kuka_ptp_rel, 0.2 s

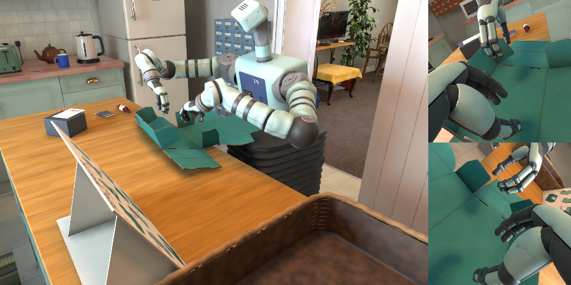R joints 84 53 -47 97 133 -89 -4, 509 -66 118, 1 3 -100, -1 100 3, 51, tips 13 8 104, 17 71 105, 3 71 105. L joints 64 68 -35 121 116 -65 38, 449 91 109, -21 -38 -90, -65 74 -16, 32, tips 13 -16 104, 18 -61 105, 3 -61 105. Torso joints 175. Base. Camera 912 1093 522, -44 -80 -41, -88 48 -1

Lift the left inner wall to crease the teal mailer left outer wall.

R: PTP_REL {A1 -3.92, A2 4.21, A3 4.54, A4 -2.29, A5 3.53, A6 0.55, A7 -5.24}
R: GRIP(50.3)
L: PTP_REL {A1 6.90, A2 -2.03, A3 -5.38, A4 -3.92, A5 -3.78, A6 -3.66, A7 10.55}
L: GRIP(15.7)
L: SET_thumb({thumb_x 0.5, thumb_y -6.5, thumb_z -1.5})
L: SET_index({index_x 0.0, index_y 5.0, index_z -1.3})
L: SET_middle({middle_x 0.0, middle_y 1.8, middle_z -0.5})
